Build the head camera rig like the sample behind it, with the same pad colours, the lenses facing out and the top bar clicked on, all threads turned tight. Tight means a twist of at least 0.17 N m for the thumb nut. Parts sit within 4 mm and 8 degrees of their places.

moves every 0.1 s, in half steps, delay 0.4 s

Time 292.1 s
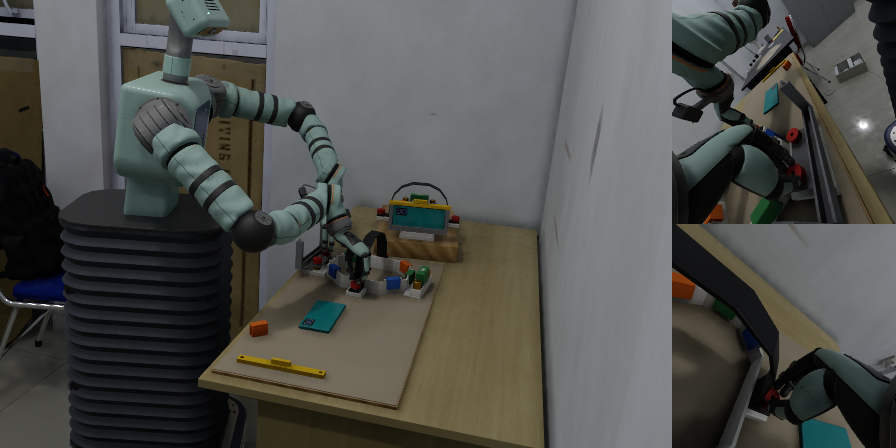C517 R522654640500600500577500436012t512527604i518551605m504552606e464612592 L503652685499600500488500599012t513473604i518449605m503448605e478579771

R496510501 L496492501502430500500t499500500i500501500
R496512501500518502500 L494498503500422500500m500500499e498472514
R498512500500550502500 L494500499498424500500m500499500e481532521
R498512500500570502500m501501502e510540555 L498502498500422500500e467582521
R498512500502588502500t501499500e511550573 L504502499500410500500i500500499
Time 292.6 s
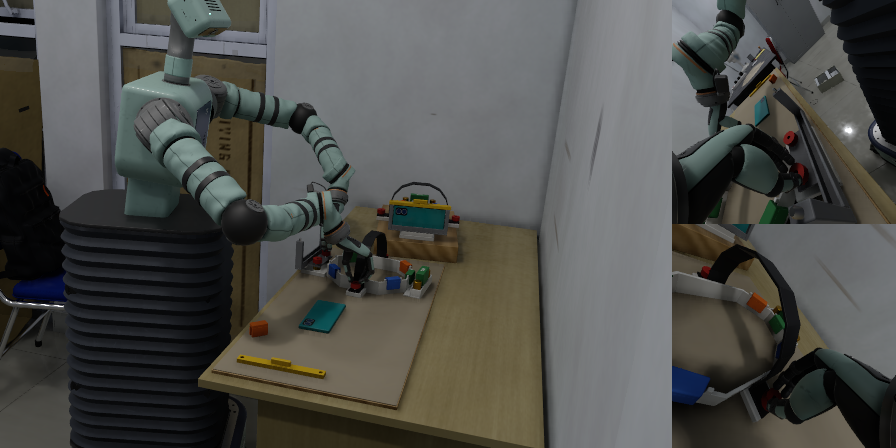C517 R522655640501600500600499502011t513527604i518551605m503550604e461602575 L503651686500600501500499600011t514472605i518447606m504450605e478580770

R498512500502598500500e507558590 L506500499500398498500
R496502501500570500500i499501500m500502502 L504500497502390498500
R496490503500526502500m500503503 L504500497502392498500
R496490501500470500500 L502506498501428496500
R496494501500422500500 L498514500m499499500
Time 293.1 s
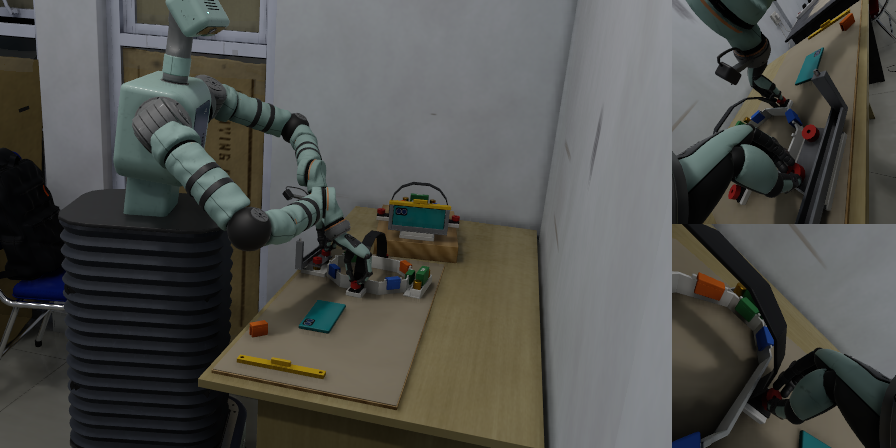C517 R523655640500600500584500446011t512527604i518551605m504550604e463609586 L502652686498600500429499571011t513472605i518449605m504449605e473589774

R496498501500400500500i501500500m500499499 L494514503502530500500t500500499
R498500500500398500500 L494514503502580502500
R500506502500428500500e490460447 L497514505502604502500t500502500m500498502e509434549
R500514502 L497514507502608502500e519422534
R500514500502520502500 L499514506500600502500t500503501
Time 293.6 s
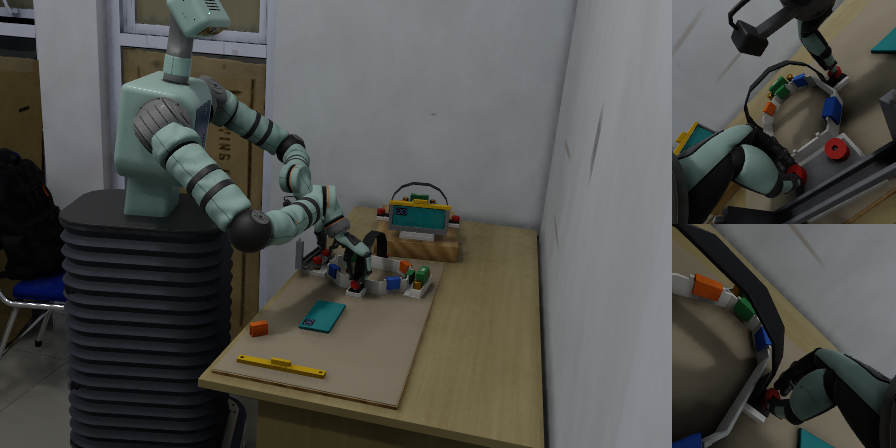C517 R522654640500600500592500461013t513527604i517552605m504553607e463610587 L503652685500600499402501519010t512472605i518448605m503450604e471604764

R498512500502556502500 L499514506500586502500m500496504
R498512500502574502500t500506499i499496499m500500501 L501514506500578502500t501504501i500501501
R498512500502578502500t501513496i499491497m500497500 L505514505500576500500m500495505e511494480
R498512500500576502500t502519493i499487495m500495499 L505514505500576500500t502505502m500494505e498544484
R498508502500566502500t501515494i500490496m500496499 L503508506500568500500m500492505
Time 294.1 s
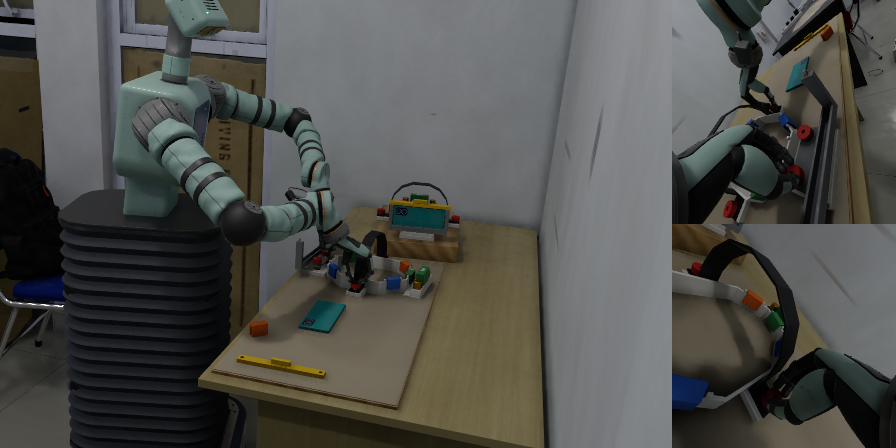C517 R522655640500600499599500489012t513527604i518552605m504550604e461604577 L502653685500600500456500590009t512471604i518448605m503451603e475585773

R498496502500540502500t501512496i500491497m500498500 L501496504500540500500m500491505
R498488500500504500500t501508497i499494498m500502500e505496503 L500488502500504500500t499504500m500490504
R498488500500462500500t501505499i499496499m500503501 L500490500502460500500t499499499i500500499
R496492501500432500500t500496502i500502501m499505502 L498494498502430500500t499498499
R494496499500422500500t500492503 L494496499500422500500t499497500m500502499e498474514
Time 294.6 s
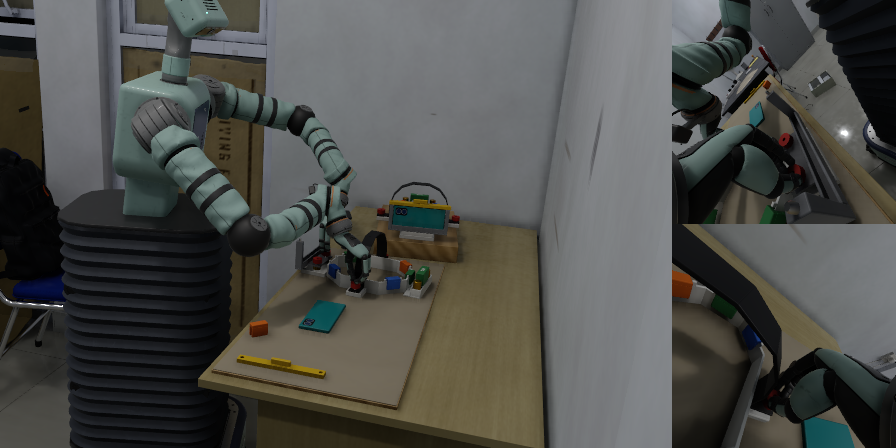C517 R522655640500600500573500432006t512530604i518550605m504546603e462615594 L503652686500600500519500598011t514474605i518448606m504452605e478582768

R494496499500422500500 L491498497498424500500m500505498e481536523
R496500501500426500500 L497500496498422500500t500499500m500505497e467582521
R500508500502450500500 L504500501500410500500m500503498
R500514500 L504500501502398498500
R498514500502532502500 L502502500502390498500
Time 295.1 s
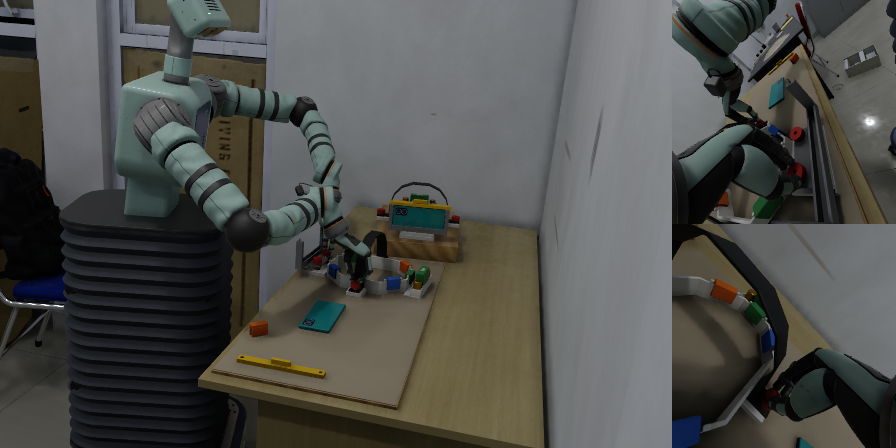C517 R522654640500600499596500473009t513529604i518551605m503551605e462609583 L502651686499600501472499596015t513474605i518449605m504444608e478576771

R498512500500580502500m501501501 L504502499502392498500
R498512500500602502500t500499500e511564587 L504508499502428498500
R498512500500604502500e507562598 L502516500
R498502500500570500500m500501502 L498516502502530500500
R496490503 L496516503502580502500i500498501
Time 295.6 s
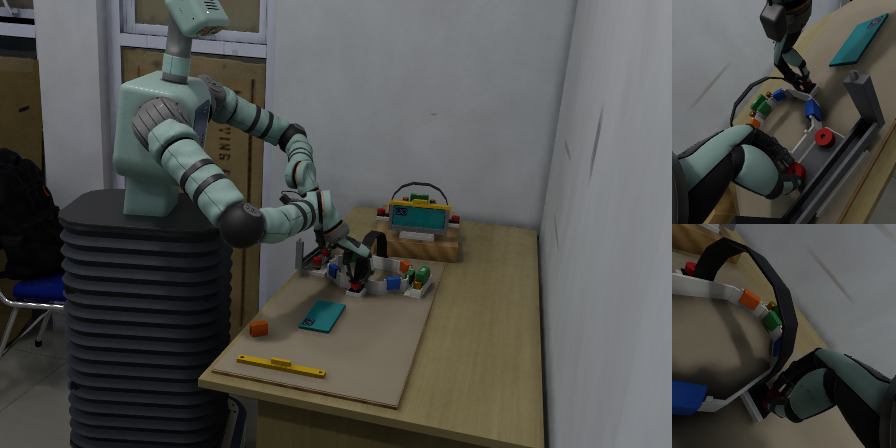C517 R522655640500600500599500483011t513528605i518551606m503551604e460605578 L503652686498600499407499537012t513473605i518449605m504448605e472596770

R496490501500472500500i499500499 L497516505502604502500m500498502e510434551
R498494500500424500500 L495516505502608502500i500496502e517422534
R500498498500410500500 L495516505502598502500
R498498498500416500500m500499499 L497516507502586502500i501495502
R498500500500428500500i501500501 L499516508502580502500m500497502e529444475
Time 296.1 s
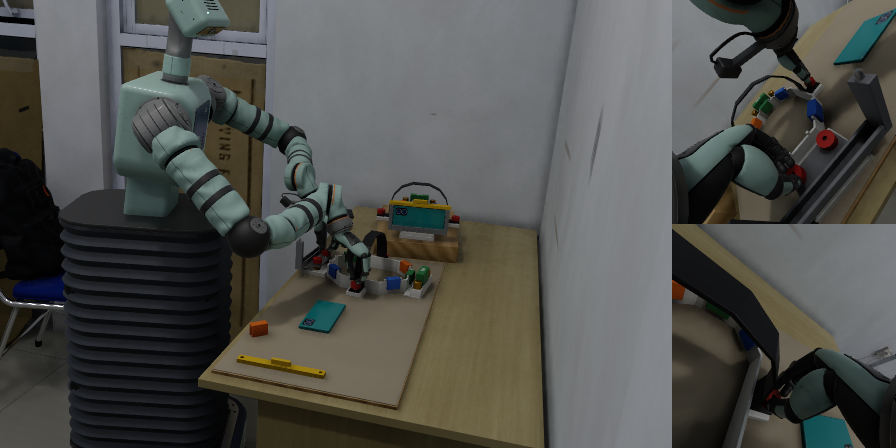C517 R522654640500600500574500433012t513527605i518551606m504552606e462617596 L503652685500600499415500552010t512473605i517451604m504450604e472598769

R500504500502456500500 L503516508502578500500i501493503e513498478
R500510500502484500500 L505516507502578500500m499497503e501540480
R500514502500514502500 L503510506500568502500t500499500i501492503e500542476
R500514502501558504500i500501500 L501498504500538502500i501492502
R500514500500588502500 L500490502500500500500i501492502
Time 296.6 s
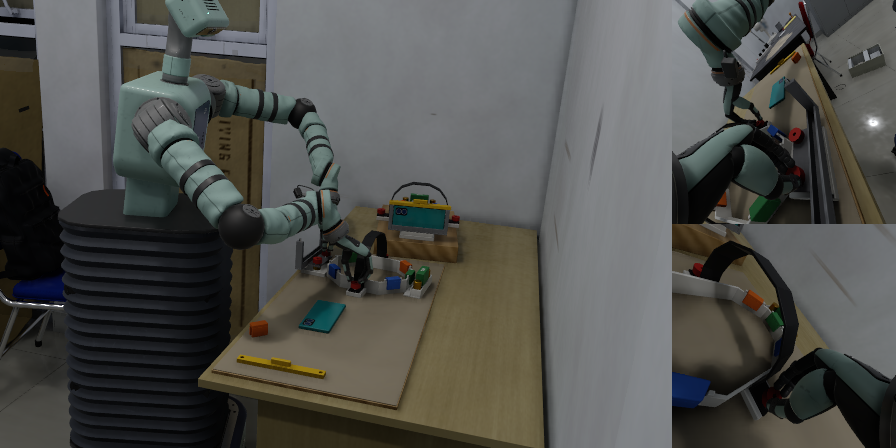C517 R522655640500600499600500499012t513527605i518551605m504551605e460605577 L503652685500600500483500599010t513473605i517452604m504450604e478577771

R498514500500590502500i500503501m500502501e506554582 L502492500502458500500t500501500i500499500m500497501
R496512501500584502500t500501500i500504502e505548584 L502494500502430500500t500501500i499503499m500499500
R494506501500560502500i500505502m499503502 L498496498500422500500i499505498m501501498e496476517
R494498501500528502500i500505502m499503502 L495498497500424500500m501502499e480542525
R496492499500504500500i500505501 L499498496500422500500m500502499
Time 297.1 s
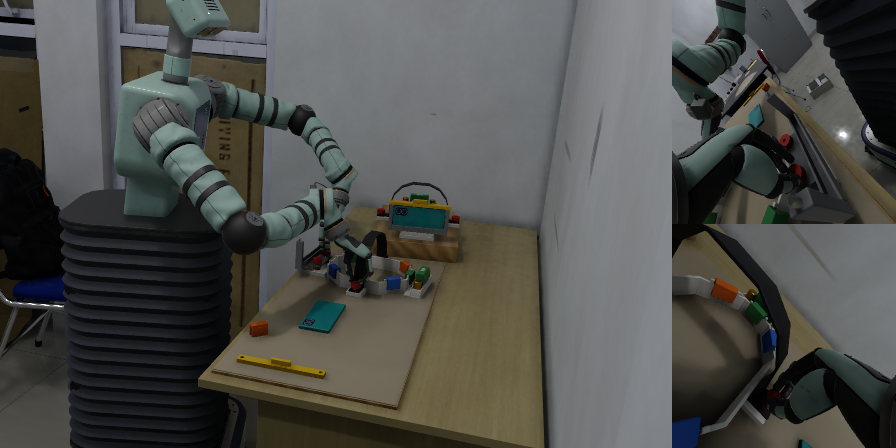C517 R523655640501600500594499466010t513526605i518548604m504549604e461611584 L503652686499600500518501598014t513472605i518444607m503447607e478582769

R498490498500466500500 L502500498500410498500
R498494498500422500500i500500499 L502500498502398498500
R496498499500400500500i500498500m501499500 L502500498502390498500
R496500499500398500500m501499499 L500500498502394498500
R496506499502428500500i500498500e490456447 L500498500502428498500
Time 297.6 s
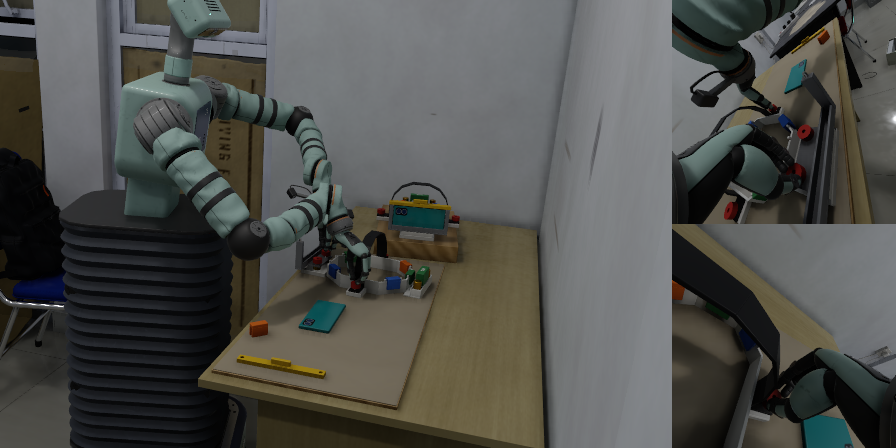C517 R523655640500600500572500430012t513527605i518553606m503552606e461618596 L503652686498600500451499587012t513473604i517449605m504448606e475583774

R498514500502474500500 L500498502502470498500
R500514502500530502500
R498512502500578502500
R498512502502602502500m499501502
R498510500502604502500e503566603 L502500500
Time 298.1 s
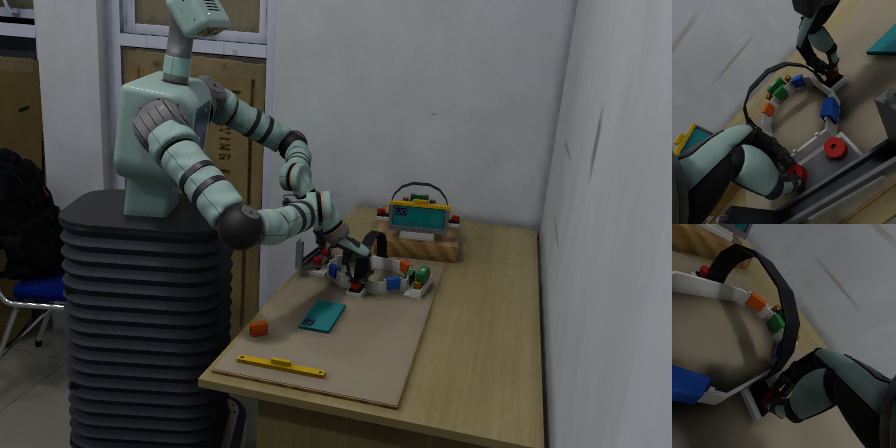C517 R522655640501600500600499501011t513527605i518552606m504551604e459605576 L503652685499600499401499516012t513473604i517449605m503448605e473601765

R496502501500572500500m499502503e501542577
R496490503498526500500m500503503
R496488501500472500500
R496494499500424500500
R496498499500400500500m500500499
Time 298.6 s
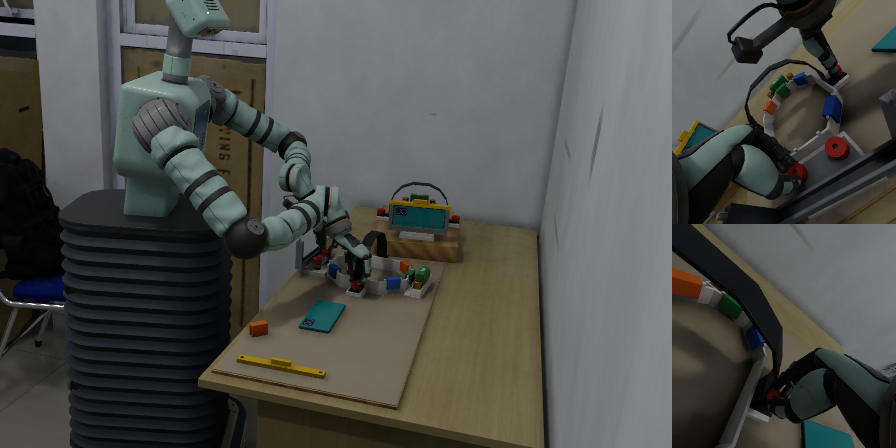C517 R523655640500600501580501439011t512527605i518551605m503550604e460617593 L503652686500600500401500515012t513473604i517449605m503448605e473601764

R496498499500396500500m500499499
R498496500502428500500
R498496502502472500500e499478478
hold
hold
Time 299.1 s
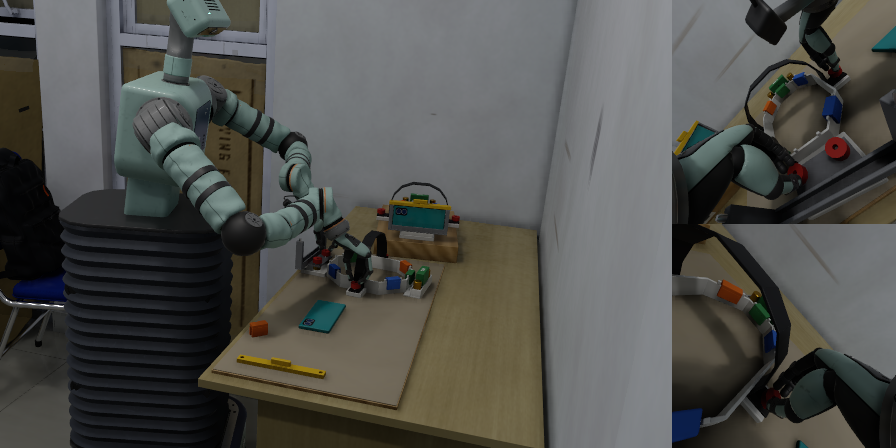C517 R522655640500600499596500471012t513527605i518551605m503552606e460611583 L503652686500600500401500515012t513473604i517449605m503449605e473601764

R498508500 L496508501
R498516498500506500500 L496516501500506500500
R498514498500544500500 L496516501500544500500
R498514500500586502500 L496514501500586502500m501499501
R500514500502604502500 L494516503501606504500m501499502
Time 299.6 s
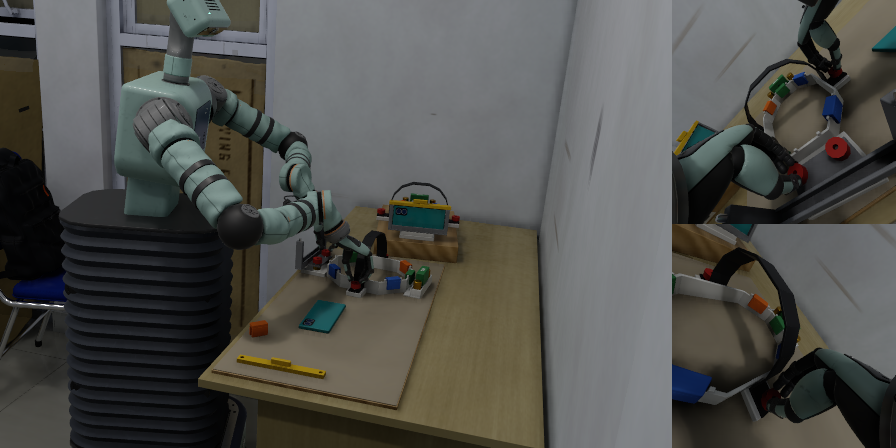C517 R522655640500600500600500502011t513527605i518551605m503552606e459605576 L503652686500600500401500515012t513473604i517449605m503449605e472601764

R500512500500598502500t499499500e501560601 L494516503501608504500
R498504500500562502500e502536568 L494514503500594502500m500498502
R496496501m500502502 L494514503500578502500i501500501m500498503e532420483
R496490501500502500500m500502502 L497514505502570502500m500497503
R498490498500476500500 L501514504502568500500e516480473
